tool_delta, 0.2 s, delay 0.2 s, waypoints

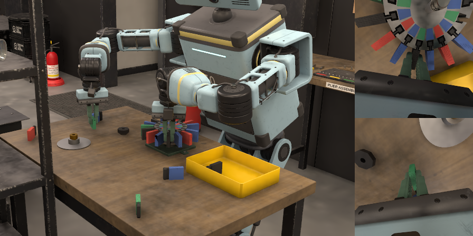R -308 632 1816, 0 100 0, -93 0 -37, 11. L -17 612 1597, 0 100 1, 100 0 -7, 11. Base. Camera 682, 1 32 95, 100 -2 0

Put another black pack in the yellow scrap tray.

R500500500500500501489 L499499457501500500489 B500500500
